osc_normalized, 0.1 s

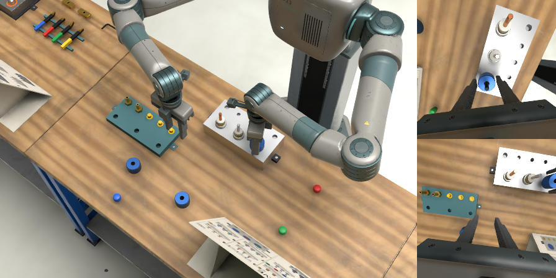R 602 -140 161, 0 0 -100, 0 100 0, 48. L 452 70 90, -1 1 -100, -90 -43 0, 56. Base. Camera 1227 569 1701, -37 -34 -86, -62 78 -4

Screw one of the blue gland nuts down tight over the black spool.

[0.000, 0.000, 0.000, 0.000, 0.000, 0.000, 0.26, 0.000, 0.000, 0.000, -0.005, 0.001, 0.337, 0.12, 0.000, 0.000, 0.000]
